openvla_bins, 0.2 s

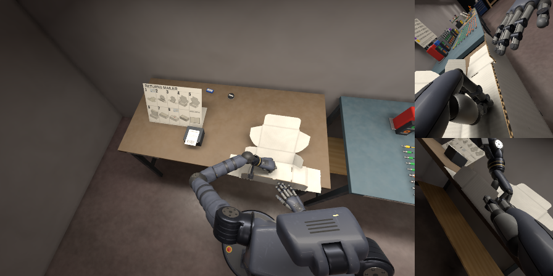R 450 365 1101, -12 3 99, -44 -90 -3, 29, tips 55 104 75, 27 143 96, 4 153 102, -14 144 100, -40 123 85. L 391 208 1165, 36 44 82, -92 3 39, 0, tips 11 -48 120, 23 -47 124, 3 -56 126, -12 -51 121, -28 -53 109. Base. Camera 2022, -10 -45 -89

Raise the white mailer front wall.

129 126 131 127 128 128 78 128 128 128 128 128 128 128 128 128 127 130 125 128 128 128 128 128 128 128 128 128 0 128 128 128 128 128 128 128 128 128 128 128 128 128 128 128 128 128 128
